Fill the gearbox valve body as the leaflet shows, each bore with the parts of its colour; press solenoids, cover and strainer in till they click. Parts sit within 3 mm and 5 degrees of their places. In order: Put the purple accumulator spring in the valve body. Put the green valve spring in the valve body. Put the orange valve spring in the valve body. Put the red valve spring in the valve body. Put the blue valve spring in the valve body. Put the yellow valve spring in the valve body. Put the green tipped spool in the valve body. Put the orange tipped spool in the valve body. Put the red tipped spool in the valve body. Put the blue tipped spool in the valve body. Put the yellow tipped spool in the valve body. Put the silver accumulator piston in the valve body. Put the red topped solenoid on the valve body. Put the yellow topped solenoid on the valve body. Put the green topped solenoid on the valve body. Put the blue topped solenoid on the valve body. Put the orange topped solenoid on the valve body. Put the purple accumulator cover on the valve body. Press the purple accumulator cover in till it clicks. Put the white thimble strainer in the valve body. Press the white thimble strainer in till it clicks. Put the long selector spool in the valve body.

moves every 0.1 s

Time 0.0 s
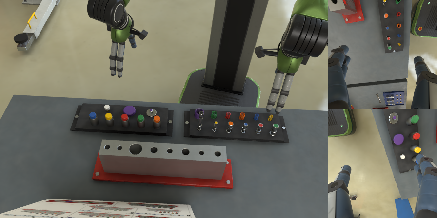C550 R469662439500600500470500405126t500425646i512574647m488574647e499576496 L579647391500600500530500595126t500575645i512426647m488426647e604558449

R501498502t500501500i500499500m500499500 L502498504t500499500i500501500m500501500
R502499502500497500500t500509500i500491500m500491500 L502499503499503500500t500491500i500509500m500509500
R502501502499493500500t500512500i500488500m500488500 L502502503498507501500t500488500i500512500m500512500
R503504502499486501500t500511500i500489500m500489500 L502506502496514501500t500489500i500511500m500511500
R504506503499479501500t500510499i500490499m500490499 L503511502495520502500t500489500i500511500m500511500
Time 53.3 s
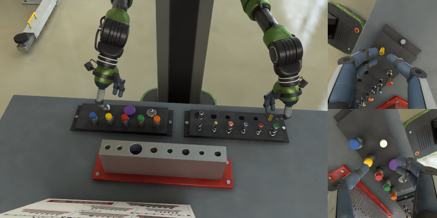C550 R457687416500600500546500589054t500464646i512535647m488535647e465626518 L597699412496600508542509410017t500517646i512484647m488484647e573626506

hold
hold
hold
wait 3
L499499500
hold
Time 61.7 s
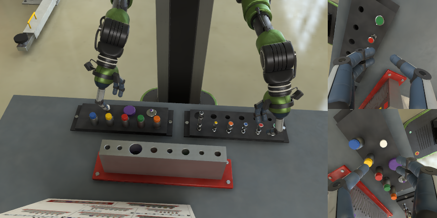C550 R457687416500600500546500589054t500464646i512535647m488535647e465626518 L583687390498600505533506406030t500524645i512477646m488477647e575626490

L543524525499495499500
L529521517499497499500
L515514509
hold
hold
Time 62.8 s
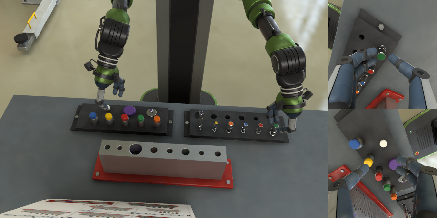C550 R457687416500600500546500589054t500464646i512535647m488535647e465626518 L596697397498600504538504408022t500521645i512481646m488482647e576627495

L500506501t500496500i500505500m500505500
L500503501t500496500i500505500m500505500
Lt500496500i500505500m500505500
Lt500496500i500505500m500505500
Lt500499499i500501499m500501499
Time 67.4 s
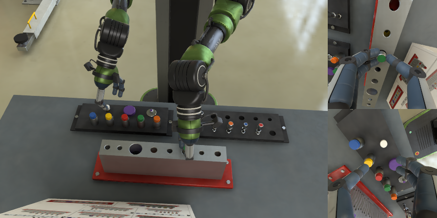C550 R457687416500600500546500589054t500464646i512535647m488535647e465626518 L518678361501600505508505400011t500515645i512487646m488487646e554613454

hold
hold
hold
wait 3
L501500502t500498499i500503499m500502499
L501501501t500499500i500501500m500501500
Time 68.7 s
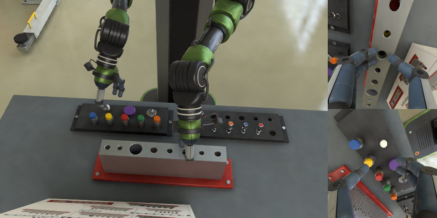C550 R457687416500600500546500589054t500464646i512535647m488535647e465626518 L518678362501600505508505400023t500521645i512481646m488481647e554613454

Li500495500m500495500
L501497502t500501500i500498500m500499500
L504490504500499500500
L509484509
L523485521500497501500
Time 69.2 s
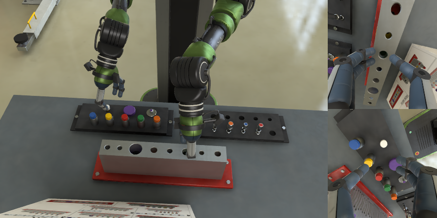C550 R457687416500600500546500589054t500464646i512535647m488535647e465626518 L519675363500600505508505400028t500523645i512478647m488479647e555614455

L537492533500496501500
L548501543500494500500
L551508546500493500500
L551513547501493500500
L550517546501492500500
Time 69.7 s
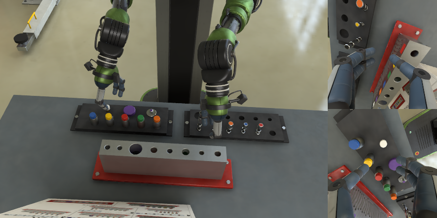C550 R457687416500600500546500589054t500464646i512535647m488535647e465626518 L538677380499600504517505402028t500523645i512478647m488479647e566623474

L549521544501492500500
L547524543500493500500
L544529540500494500500
L538532535500495500500
L526532524
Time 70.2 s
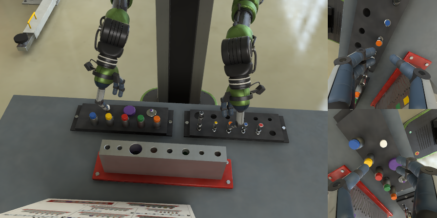C550 R457687416500600500546500589054t500464646i512535647m488535647e465626518 L556688397498600505526505404028t500523645i512478647m488479647e574627494

L514528514500498499500
L506518506
hold
L500502501500499500500
hold
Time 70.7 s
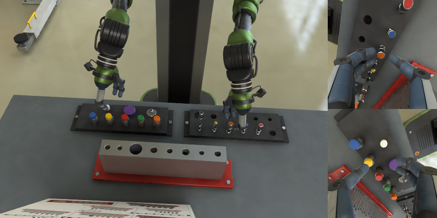C550 R457687415500600500546500589054t500464646i512535647m488535647e465626518 L559694399499600505528505404028t500523645i512478647m488479647e575627497

hold
L500500501i500501500m500501500
L499504501t500495500i500505500m500505500
L499509501
L499511501t500495500i500505500m500505500
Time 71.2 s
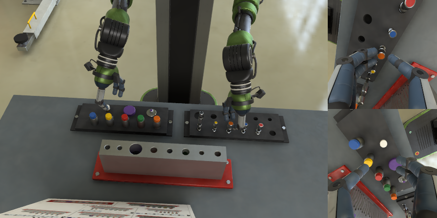C550 R457687416500600500546500589054t500464646i512535647m488535647e465626518 L558696399498600505528505404021t500520645i512481647m488482647e575627496

L499510502t500495500i500505500m500505500
L499506501t500495500i500505500m500505500
L500503501t500495500i500505500m500505500
Lt500495500i500505500m500505500
Lt500499500i500501500m500501500
Lt500496498i500503498m500503498
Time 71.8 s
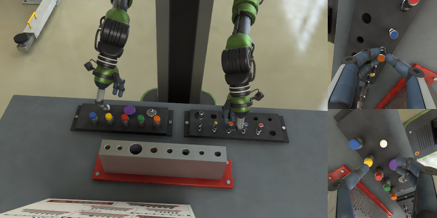C550 R457687416500600500546500589054t500464646i512535647m488535647e465626518 L558698399498600505528505404010t500514646i512487647m488487647e575627496

Lt500494497i500505498m500505498
Lm500505498
Lt500494497m500506498
L500494501t500494498
L500484501i500505498
L495470498500501500500
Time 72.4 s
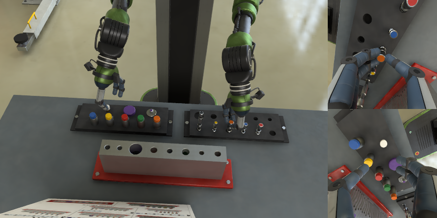C550 R457687416500600500546500589054t500464646i512535647m488535647e465626518 L558697399499600505528505404009t500513645i512488647m488488647e575627496

L485457493500502500500
L473451486500503500500
L461453479500504500500
L453459474500504500500
L447466472500505500500
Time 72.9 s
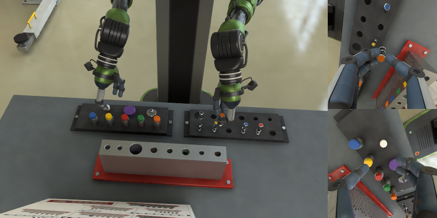C550 R457687416500600500546500589054t500464646i512535647m488535647e465626518 L545678392499600505524505403009t500513645i512488646m488488647e572626489

L445470471501506500500
L443474470501506500500
L443476469500506500500
L442479469500506501500
L442482469500506501500
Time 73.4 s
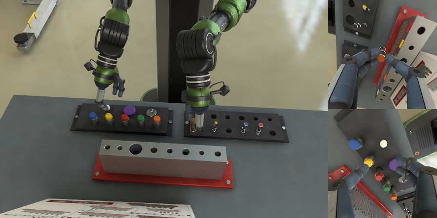C550 R457687416500600500546500589054t500464646i512535647m488535647e465626518 L521668378500600505515505401009t500513645i512488646m488488647e561621470

L441485468500506501500
L441490469499505500500
L443495470499504500500
L452502475499503501500
L466509482499503501500
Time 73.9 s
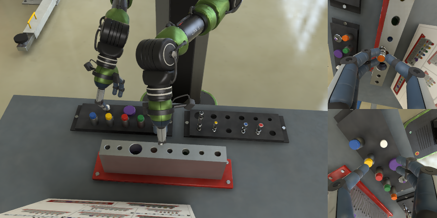C550 R457687416500600500546500589054t500464646i512535647m488535647e465626518 L498666365500600506509506401009t500513645i512488646m488488647e546610453

L481511490
L492508496
hold
hold
hold
L501501501
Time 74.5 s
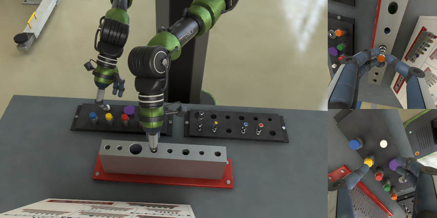C550 R457687416500600500546500589054t500464646i512535647m488535647e465626518 L494669363500600505507505400009t500513645i512488646m488488647e542606449

L501502501
L501504501
L501506501
L501511501
L501516501
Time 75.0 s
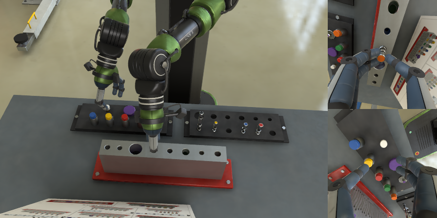C550 R457687416500600500546500589054t500464646i512535647m488535647e465626518 L494671363500600505507505400009t500513645i512488646m488488647e542606449

L501519501
L501518501
L501512501
L501506501
hold
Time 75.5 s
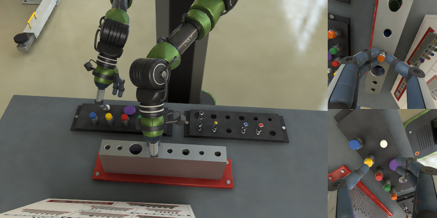C550 R457687416500600500546500589054t500464646i512535647m488535647e465626518 L494678363500600505507505400009t500513645i512488646m488488647e541605448

hold
hold
L501500501t500497499i500502499m500503499
Lt500499500i500501500m500501500
Lt500502500i500498500m500498500
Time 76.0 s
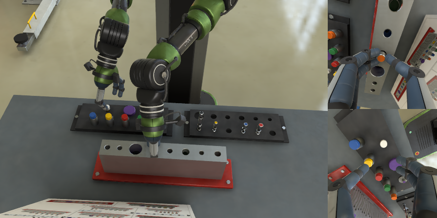C550 R457687416500600500546500589054t500464646i512535647m488535647e465626518 L494678363500600505507505400009t500514645i512488646m488488647e541605448

Lt500503500i500497500m500497500
Lt500504500i500496500m500496500
Lt500506500i500493500m500493500
L501500501
Lt500504500
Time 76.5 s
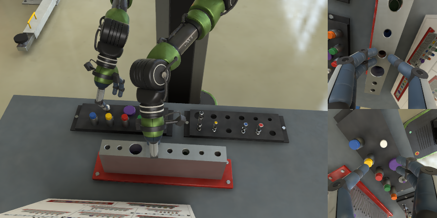C550 R457687416500600500546500589054t500464646i512535647m488535647e465626518 L495678363500600505507505400022t500520645i512481647m488481647e541605448

hold
L503495502
L507487504
L521483508500499500500
L539486515500498500500t500499500
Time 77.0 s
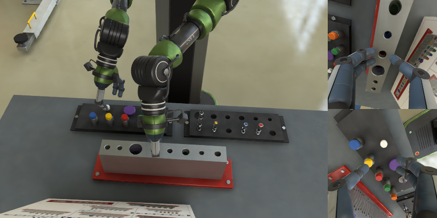C550 R457687416500600500546500589054t500464646i512535647m488535647e465626518 L495676363500600505507505400026t500522646i512479647m488479647e543607450

L556493522501497500500
L564498526501496500500
L567502526501496500500
L567505526500495500500
L567507526500495500500
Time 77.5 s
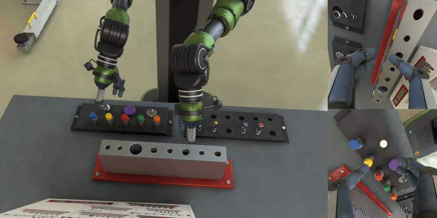C550 R457687416500600500546500589054t500464646i512535647m488535647e465626518 L521675373499600505513505401025t500521645i512479647m488479647e559619465

L566508526500495500500
L566509526501495499500
L566511525501495499500
L566512525501495500500
L566513525500495500500
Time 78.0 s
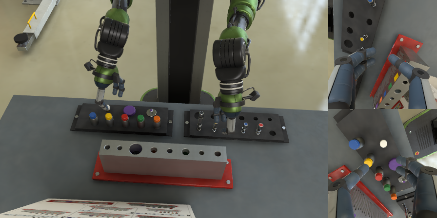C550 R457687416500600500546500589054t500464646i512535647m488535647e465626518 L549679384498600506520506402025t500521645i512479647m488479647e570625481

L565515526500495500500
L564517526500495499500
L562520525500496499500
L558524523500496499500
L547526519
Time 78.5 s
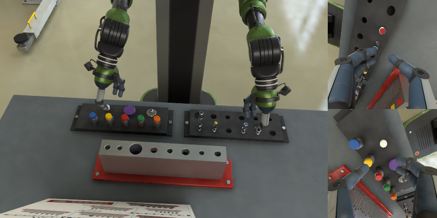C550 R457687416500600500546500589054t500464646i512535647m488535647e465626518 L575686394498600505526506404025t500521645i512479647m488479647e575627495

L532527513
L517521507
L507513504500499499500
hold
hold
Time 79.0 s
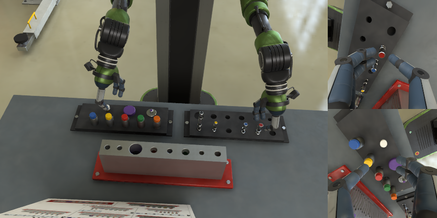C550 R457687416500600500546500589054t500464646i512535647m488535647e465626518 L583694398498600506528506404025t500521645i512479647m488479647e575627497

hold
hold
hold
L499500500
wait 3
L500504501t500496500i500504500m500505500
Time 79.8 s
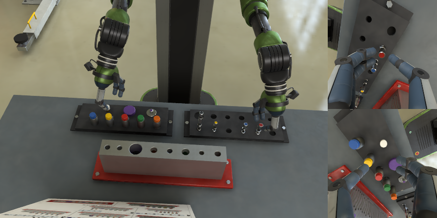C550 R457687416500600500546500589054t500464646i512535647m488535647e465626518 L583695398499600506528506404025t500521645i512479647m488479647e575627497

L500508501499500501500t500495500i500505500
L500511500t500495500i500505500m500505500
L500510500t500495500i500505500m500506500
Lt500495500i500505500m500506500
L500503501t500495500i500505500m500506500
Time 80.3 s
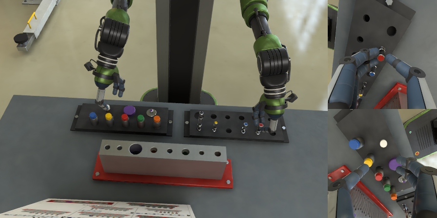C550 R457687416500600500546500589054t500464646i512535647m488535647e465626518 L583698397498600505528506404011t500514646i512486647m488487647e575627497

Lt500495500i500505500m500506500
Lt500499499i500501499m500502499
Lt500496498i500503498m500503498
Lt500495498i500504498m500504498
hold
Lt500495498
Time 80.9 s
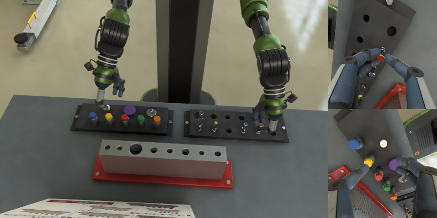C550 R457687416500600500546500589054t500464646i512535647m488535647e465626518 L583699397498600505528505404006t500512645i512488646m488489647e575627497

L500494501
L500485501
L496472497500501500500
L488459491500502500500
L478453482500504500500
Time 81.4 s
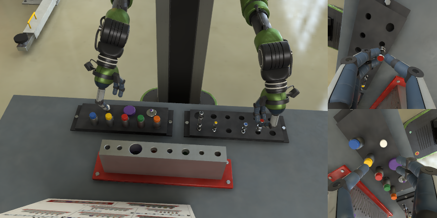C550 R457687416500600500546500589054t500464646i512535647m488535647e465626518 L581689396498600505527505404006t500512645i512488647m488489647e575627497

L469454475500505500500
L463459468500506500500
L458464465501506500500
L456467463500507500500
L455470463500507500500
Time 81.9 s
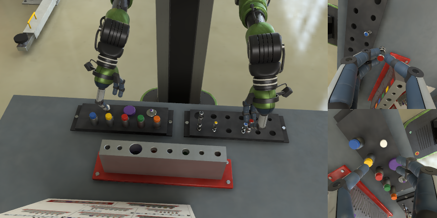C550 R457687416500600500546500589054t500464646i512535647m488535647e465626518 L565673382499600505519505402006t500512645i512488647m488489647e574625483

L454474462500507500500
L453477461500507501500
L453482461500506501500
L454488462500505501500
L461497469500504500500
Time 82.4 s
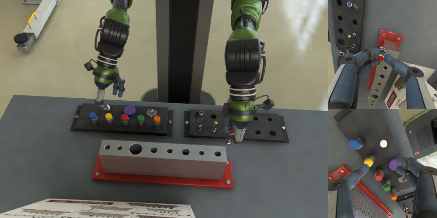C550 R457687416500600500546500589054t500464646i512535647m488535647e465626518 L546666365499600506510506401006t500512645i512488647m488489647e567620464

L472506478499503500500
L484509488
hold
hold
hold
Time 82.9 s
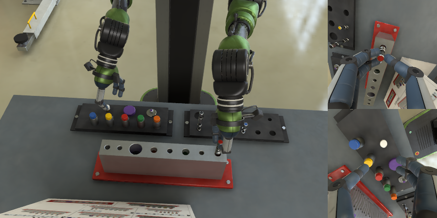C550 R457687416500600500546500589054t500464646i512535647m488535647e465626518 L540669360499600505508505400006t500512645i512488647m488489647e563617458

hold
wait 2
L500502499501500500500
L500504499502500500500
L500506499
L500507500
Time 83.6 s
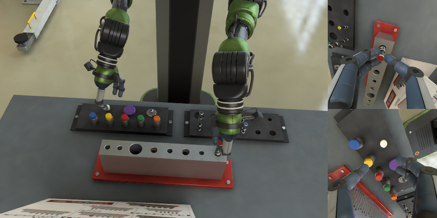C550 R457687416500600500546500589054t500464646i512535647m488535647e465626518 L540670360499600507508507401006t500512645i512488647m488489647e563616457

L500511500
L500515501
L501519501
L501519501
L501513501
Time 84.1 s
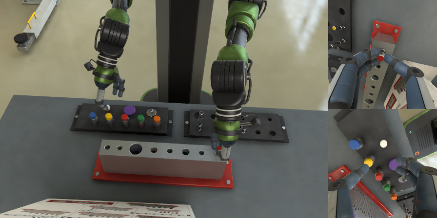C550 R457687416500600500546500589054t500464646i512535647m488535647e465626518 L540676360499600507508507401006t500512645i512488647m488489647e563616456

L500507501
hold
hold
hold
Lt500497499i500503499
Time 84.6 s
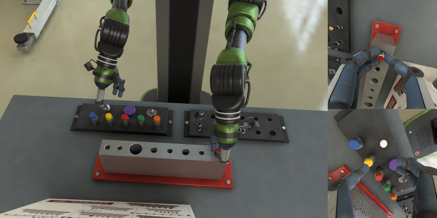C550 R457687416500600500546500589054t500464646i512535647m488535647e465626518 L540678360499600507508507401006t500512645i512488647m488489647e563616456

L500500501t500499500i500501500m500501500
Lt500501500i500499500m500499500
Lt500502500i500498500m500498500
Lt500503500i500496500m500496500
Lt500504500i500495500m500495500
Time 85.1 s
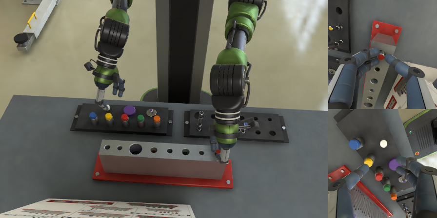C550 R457687416500600500546500589054t500464646i512535647m488535647e465626518 L540679360499600507508507401011t500514645i512486647m488487647e563616456

Lt500507500i500494500m500493500
Li500496500
hold
L501500501
hold
hold
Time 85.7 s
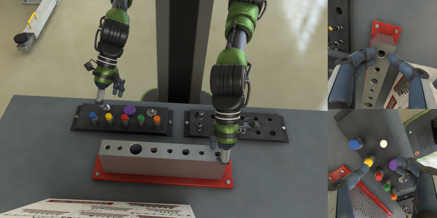C550 R457687416500600500546500589054t500464646i512535647m488535647e465626518 L540679360499600507508507401024t500521645i512480647m488480647e563616456

L503489505t500499500i500501500m500501500
L508480510500499500500
L520483524500497500500
L532495539500495500500
L541510551500493500500
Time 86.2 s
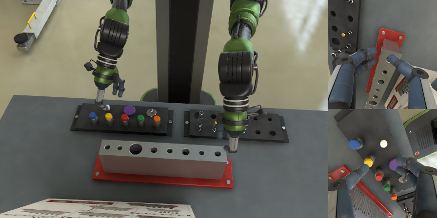C550 R457687416500600500546500589054t500464646i512535647m488535647e465626518 L547675368499600507511507401022t500520645i512481647m488481647e566620463

L544519555500491500500
L544526554500491500500
L543530553500490500500
L540533551500491500500
L537533547500492500500
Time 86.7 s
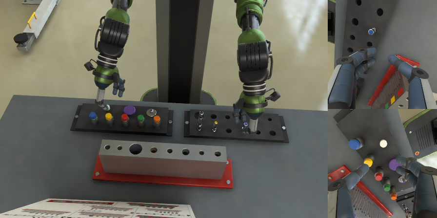C550 R457687416500600500546500589054t500464646i512535647m488535647e465626518 L564686390498600506524506403022t500520645i512481647m488481647e573626487

L529530537
L519526525500497499500
L510517513
hold
hold
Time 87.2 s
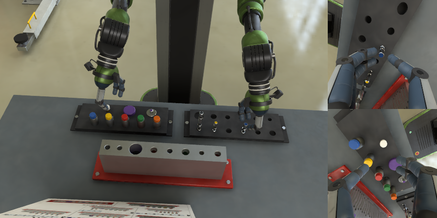C550 R457687416500600500546500589054t500464646i512535647m488535647e465626518 L571695398498600506528506404022t500520645i512481647m488481647e575627497

hold
hold
L499504501t500496500i500505500m500505500
L498508502t500495500m500506500
L498511501i500506500m500506500
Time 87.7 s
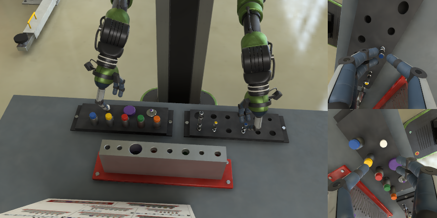C550 R457687416500600500546500589054t500464646i512535647m488535647e465626518 L571696398498600506528506404016t500517645i512484647m488484647e575627497

L499510501t500495500i500506499m500506499
Lt500495500i500506500m500506499
Lt500495500i500505500m500506500
Lt500498500i500505500m500505500
Lt500498499i500502499m500501499
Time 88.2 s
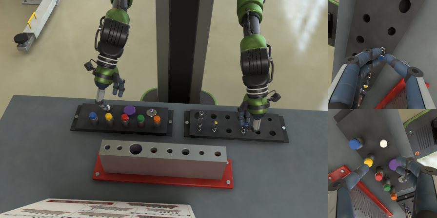C550 R457687416500600500546500589054t500464646i512535647m488535647e465626518 L570698398498600506528506404005t500512646i512490647m488491647e575627497

Lt500496498i500502498m500502498
Lm500501498
hold
Lt500497499
L500494501
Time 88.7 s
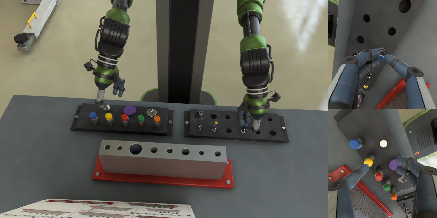C550 R457687416500600500546500589054t500464646i512535647m488535647e465626518 L570698398498600506528506404005t500511645i512490646m488490646e575627497

L500484501
L494471497
L483460491500501500500
L469456484500503500500
L458458478501504500500
